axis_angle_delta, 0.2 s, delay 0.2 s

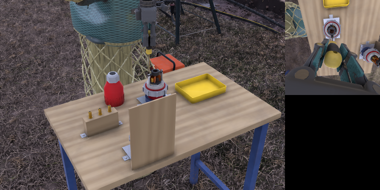R 613 -201 316, -1 1 -100, 90 -44 -1, 31. Base. Camera 1723 -943 913, -71 45 -54, 55 84 -2

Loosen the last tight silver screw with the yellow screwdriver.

position: 0.0 0.0 -0.2; rotation: 0.01 -0.02 1.00 47.8; gripper: 2.2
base: 0.0 0.0 0.0
